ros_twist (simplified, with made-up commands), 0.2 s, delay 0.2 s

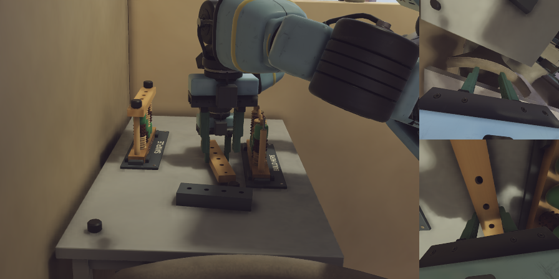R 618 -101 24, 0 0 -100, -85 -53 0, 43. L 445 341 222, 0 0 -100, -86 -52 0, 44. Base. Camera 158 1122 504, 35 -88 -31, -93 -38 3

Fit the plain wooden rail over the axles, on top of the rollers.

right_twist: {linear: {x: -0.016, y: -0.011, z: 0.208}, angular: {x: 0.00, y: -0.01, z: -0.14}}
right_gripper: {position: 0.031}
left_twist: {linear: {x: 0.000, y: 0.000, z: 0.000}, angular: {x: 0.00, y: 0.00, z: 0.00}}
left_gripper: {position: 0.044}
cmd_vel: {linear: {x: 0.000, y: 0.000}, angular: {z: 0.00}}
